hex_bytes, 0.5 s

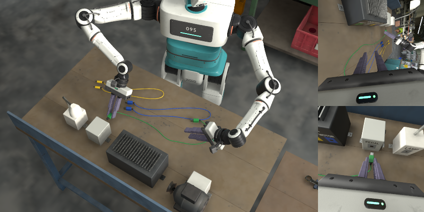R -274 1557 1057, -32 82 -48, -84 -1 55, 17. L 106 1466 886, -69 57 44, -48 -82 31, 30. Base. Camera 1607, -2 82 58, 100 2 0

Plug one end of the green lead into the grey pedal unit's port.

8C57D28A780F7EE80BFFF800800800800800800C49800800800
